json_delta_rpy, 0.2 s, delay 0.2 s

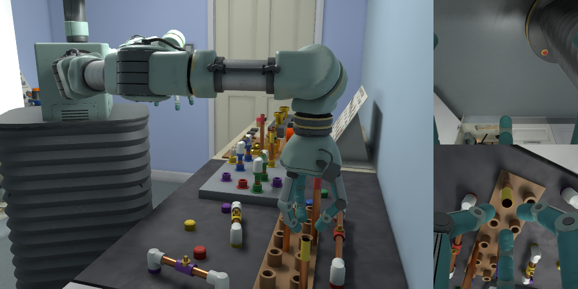R 447 -677 159, 0 0 -100, -79 61 0, 28, tips 0 -22 146, 19 11 146, -19 11 147. L 334 301 217, 0 0 -100, 0 -100 0, 142, tips 0 82 147, 71 -41 147, -71 -41 147. Base. Camera 181 -1216 441, 20 95 -25, 98 -21 0

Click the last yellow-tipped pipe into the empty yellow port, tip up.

{"right": {"grip": 0.20}}
